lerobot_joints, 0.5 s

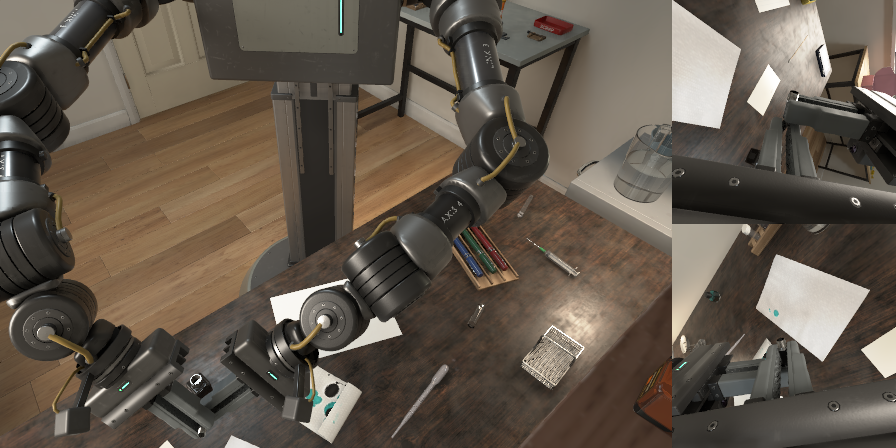R joints 78 16 -89 50 -46 20 -73, 717 -62 139, 21 65 -73, 41 -73 -54, 9. L joints 67 12 -79 61 -33 3 -57, 693 -53 128, 34 -75 -57, -22 -65 73, 7. Torso joints 734. Base. Camera 924 124 707, -70 -5 -71, -7 100 0
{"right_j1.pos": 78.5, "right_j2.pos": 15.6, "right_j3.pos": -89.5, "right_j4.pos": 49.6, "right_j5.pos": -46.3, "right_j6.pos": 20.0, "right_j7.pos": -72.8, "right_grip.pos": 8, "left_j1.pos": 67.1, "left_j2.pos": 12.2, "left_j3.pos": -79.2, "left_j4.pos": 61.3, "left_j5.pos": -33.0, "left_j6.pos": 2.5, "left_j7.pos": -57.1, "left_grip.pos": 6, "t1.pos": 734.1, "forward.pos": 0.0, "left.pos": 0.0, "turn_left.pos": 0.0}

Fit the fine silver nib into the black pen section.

{"right_j1.pos": 78.5, "right_j2.pos": 15.6, "right_j3.pos": -89.7, "right_j4.pos": 49.6, "right_j5.pos": -47.0, "right_j6.pos": 20.5, "right_j7.pos": -72.9, "right_grip.pos": 0, "left_j1.pos": 67.6, "left_j2.pos": 11.9, "left_j3.pos": -79.1, "left_j4.pos": 60.1, "left_j5.pos": -32.8, "left_j6.pos": 2.7, "left_j7.pos": -57.3, "left_grip.pos": 0, "t1.pos": 734.1, "forward.pos": 0.0, "left.pos": 0.0, "turn_left.pos": 0.0}
